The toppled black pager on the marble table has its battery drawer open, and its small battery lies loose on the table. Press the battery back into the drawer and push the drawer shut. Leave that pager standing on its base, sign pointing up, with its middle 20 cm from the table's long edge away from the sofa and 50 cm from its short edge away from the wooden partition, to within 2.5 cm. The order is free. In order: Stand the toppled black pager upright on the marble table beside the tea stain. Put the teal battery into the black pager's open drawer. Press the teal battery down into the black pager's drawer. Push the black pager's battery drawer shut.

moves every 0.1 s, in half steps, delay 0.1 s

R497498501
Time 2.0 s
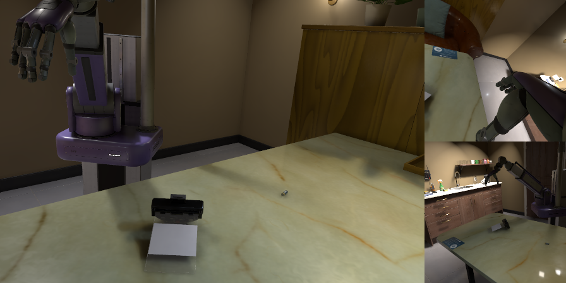C518 R430519404500600500492500400093t515490622i521603619m504605623r487605619l472601598e423484451

Rt500498500i500502499
Rt500491498i500510495m500506497r500503499
Rt499482493i500518489m500513492r500506497l499506496
Rt499478487i500522484m500520487r500519488l499511492
Rt501481485i500518485m500519486r500521485l498517485
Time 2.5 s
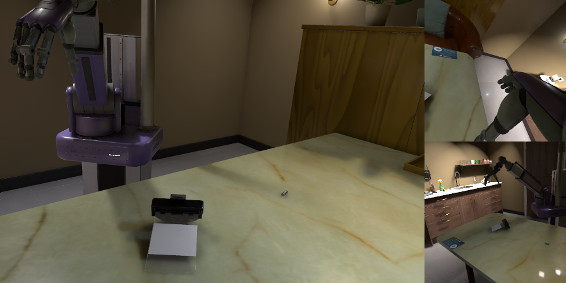C518 R430519403500600500492500400093t514478619i521616613m504614618r487610618l471604597e423484451

Rt499490490i500508491m500511490r500517486l498516484
Rt501496495i500504495m500508492r500507493
Rt500499497r500505494
Rt501499498i500499500m500501499r500501498
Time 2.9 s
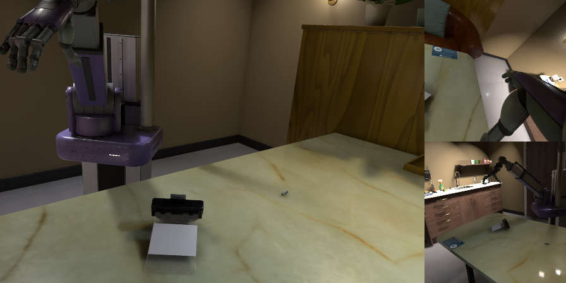C518 R430519403500600500492500400093t514464606i521629600m504630605r487629603l469622580e423484451

R502504504501496498500t500503501i500495504m500495504r500495504l501496505
R510512503505492496500t500505503r500496504
R520528505509482492500i500496504m500495505r500496504
R534544506514470487500t500506503i500497503m500496504r500497503l501498502
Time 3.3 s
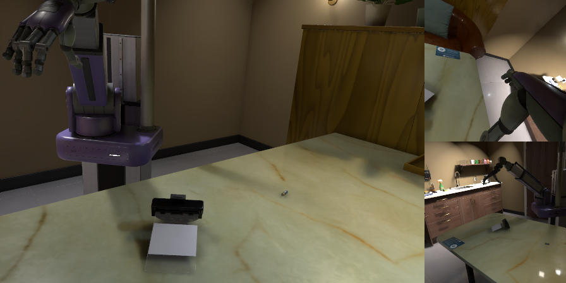C518 R431521404501600502495502400093t515467608i521625603m504626608r487626605l470619584e423485451

R546558508516460484500t500504503i500497503
R554568511519452479500t501504503i500499501m500499500
R557572513522450478500t501510506i500496503m500497501
R556570512522452478500t500501500i500499500m500499500
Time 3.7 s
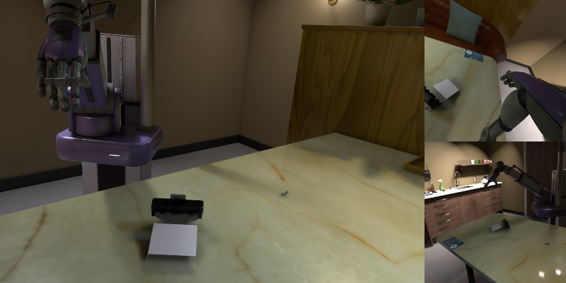C518 R441533406510598515524513404093t515472611i521622606m504623610r487624607l470617585e421492446

R557568510522454478500t500498499i500499501m500500501
R555566509520454477500
R553566508519456479500
R552566510519456479500
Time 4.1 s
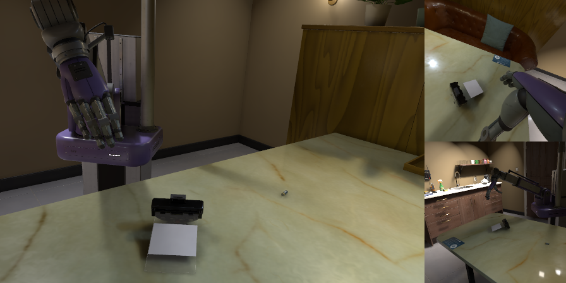C518 R453546408516593533554520419093t515472611i521621607m504623611r487624607l470617585e421504436

R552566510519456479500
R553566508519456479500
R553566508519456479500
R555566509519456479500
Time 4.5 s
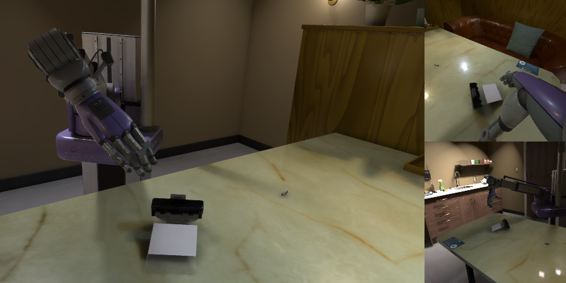C518 R463559410515585550578520441093t515472611i521621607m504623611r487624607l470617585e425518424

R555564509519458479500
R555564509519458479500
R557564510519456479500
R554566511519456479500
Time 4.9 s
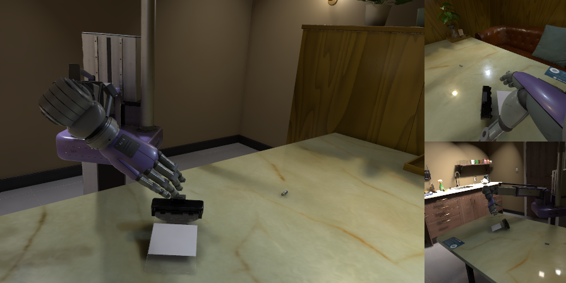C518 R474572412510576564594514469093t515472611i521621607m504623611r487624607l470617585e433534412

R552562510518460481500
R546556508516464481500
R535542507513472486500
R524528507508482491500
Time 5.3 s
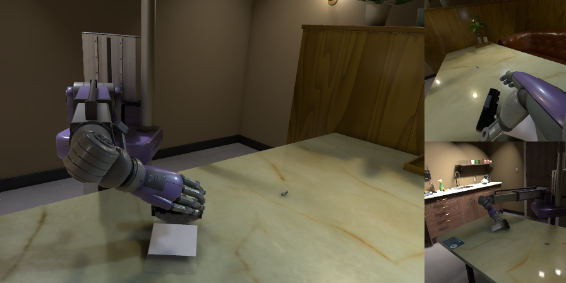C518 R484584414501567574600503496093t515472611i521621607m504623611r487624607l470617585e446551400

R511514504506490494500
hold
hold
hold
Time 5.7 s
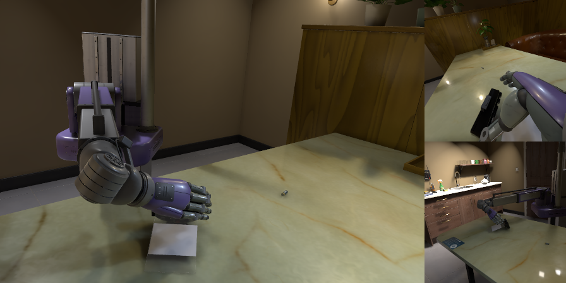C518 R486587415498565576600500503093t515472611i521621607m504623611r487624607l470617585e451557397

hold
R499498502
R499496502
R498496503
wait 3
R499506506
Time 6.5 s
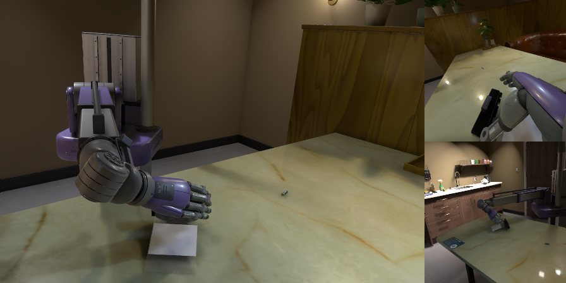C518 R486586415498565576600500503093t515472611i521621607m504623611r487624607l470617585e451557397

R500516512
R500528521497502501500
R501532526
R500530528
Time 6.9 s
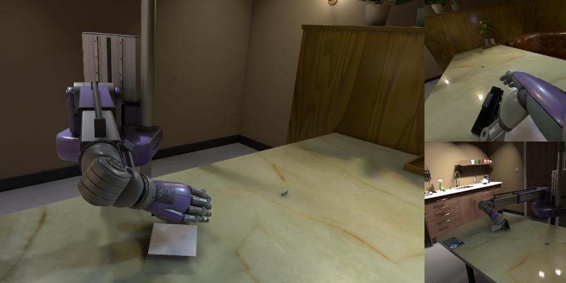C518 R486591417498565576600500502093t515472611i521621607m504623611r487624607l470617585e451559399

R500524523
R498516520
R496510514
R498504508
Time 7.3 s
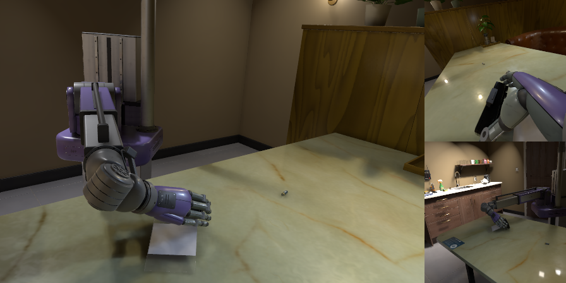C518 R487595422498565576600500502093t515471611i521621607m504623611r487624607l470617585e450564404

hold
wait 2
Ri500497503m500496503r500496503l500500501
R498500503503500499500i500493505m500492505r500493505l501497504
Ri500490507m500489507r500490507l501494506
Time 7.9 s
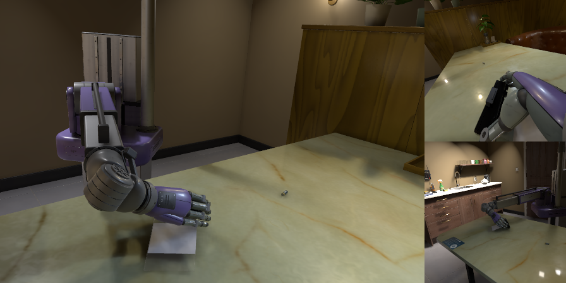C518 R486596422498565576600500502093t515471611i521621608m504623612r487623608l470617585e450564405

Ri500497502m500489507r500489507l501491508
Rt500506504i499497501m500500499r500495503
Rt499509505i499496501m500501498r500499501
Rt499509506i499495502m500499499l500498502
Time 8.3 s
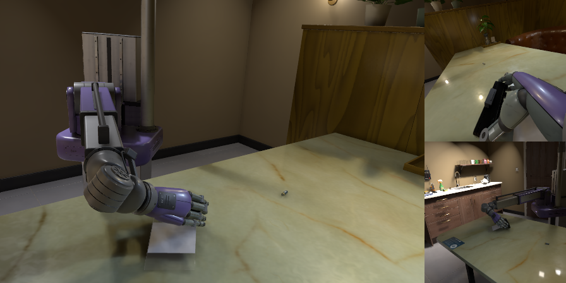C518 R487596422498565576600500502093t516470610i522616611m504615618r487612615l471609593e450565405

R499500502t499508506r500499501l500498502
Rt498506504i499495503r500496502l500499501
Rt497503501i500494503r500498501
R497496501t496505501i500493503m500497501r500498501l500497502
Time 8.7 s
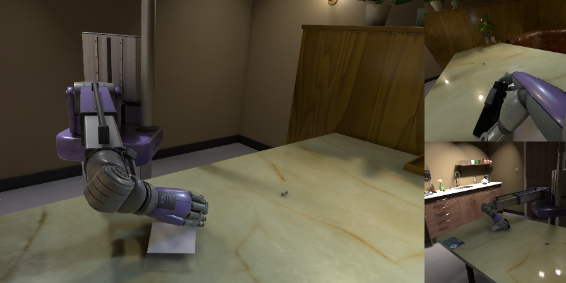C518 R487596422498565576600500502093t517476616i522615612m504615617r487612616l472608594e451565405

R499490502t496506502i500491504m500496502l500495503
R500482504496502502500t496506502i500490504m500495502r501497501
R501474510492504507500t497506502r501496501l500499501
R502468517482508511500t498507502i500489504m501494502l500499501
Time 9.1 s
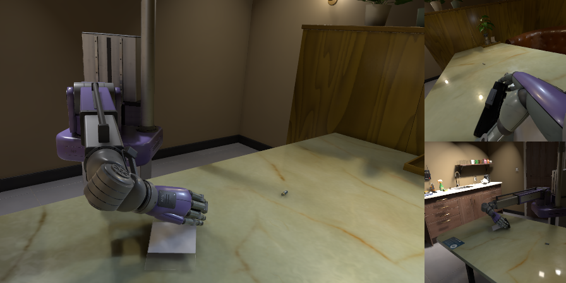C518 R487595422498565576600501502093t515478617i522614613m504614617r487611616l472605596e450563405

R503466523475510515500
R506466529467514520500t499508503i499487505m500493502r501499501l500498501
R507470532464516523500
R507476532463520524500t499510503i499486505r501498501
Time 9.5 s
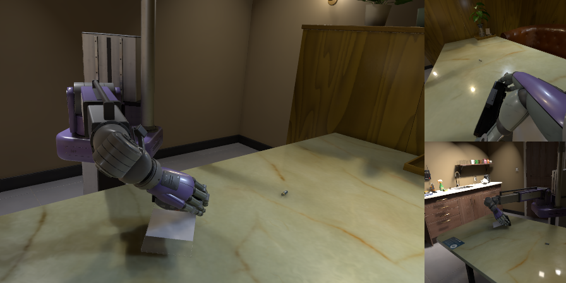C518 R488589426496575565599511494093t515480617i522614613m504614618r487611616l472605596e452552415

R509482533461520523500i500485505m500492502r500495502
R509488533458520524500t499512504i500484506r500494502l499499501
R509494533458518524500
R510500534460520525500t498513504i499483506m500491502r501495502
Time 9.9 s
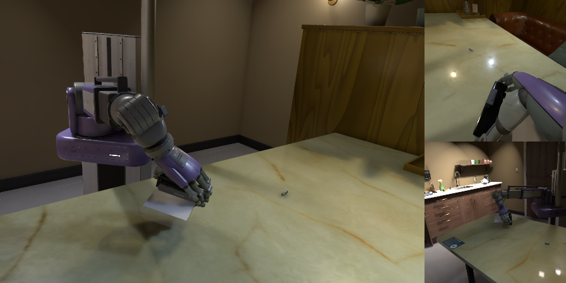C518 R489587431489589545594523476093t516480617i522614613m504613618r487610617l472604596e455540434

R510504534461520523500
R512506535460518525500t498516504i499481506m500491502r502497501
R512508535460518525500m500490502r502496502
R512508535459518527500t498517504i499480506r502495502
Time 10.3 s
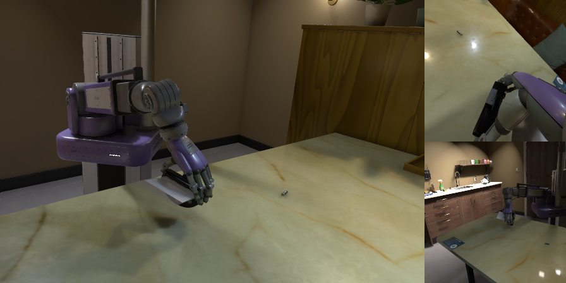C518 R491588436478595523585530457093t516480617i522614613m504613618r487608618l471604597e462537454

R510508534457518526500t497518504i499479506
R510506534457516526500t497519505i499478507m499489503
R510506534457516526500
R511508532460518525500t497521505i499476506m499488502r502494502l501500500
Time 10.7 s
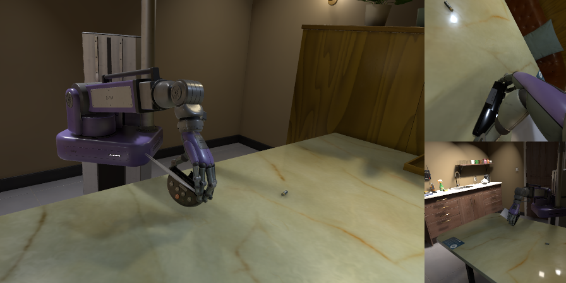C518 R493590442462593500573530439093t517480617i522614613m504613618r487608618l471604597e471539473

R512512530460518525500
R511516529460518525500t497523505i499475506m500487502
R511520529458518524500
R512528530457518526500
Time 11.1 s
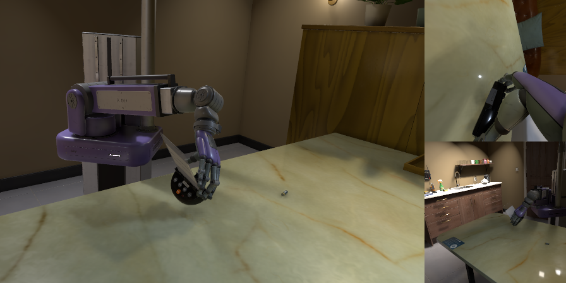C518 R495592447446582482560522423093t517480617i522613613m504612618r487608618l472604597e482545489

R514536531457518526500
R513540529461516523500
R509536524466514519500
R506528517476510514500t496523506i499474507r502493502
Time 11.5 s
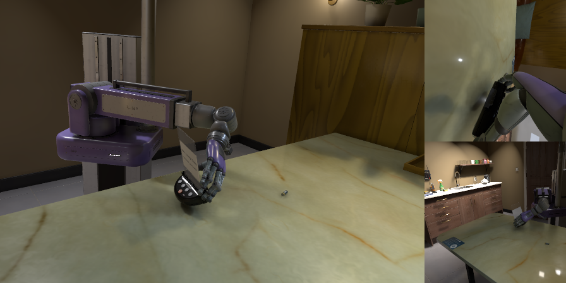C518 R497598453430564468547508412093t517480617i522613613m505612619r487608618l472604597e493560502

R503520511485506510500
R501510505
hold
hold
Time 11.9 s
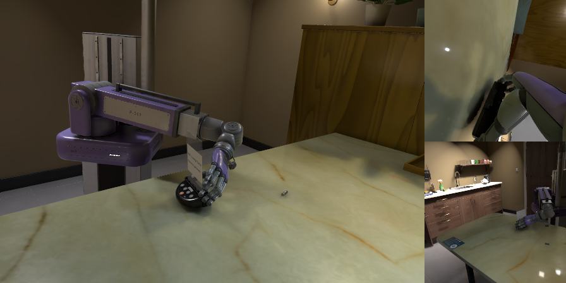C518 R498602455424555464543500410093t516479617i523612614m505612619r487607618l472604597e498569506

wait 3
R498498499i498474506r502492502
R497500498
hold
Ri498473506m499487502r502498501
hold
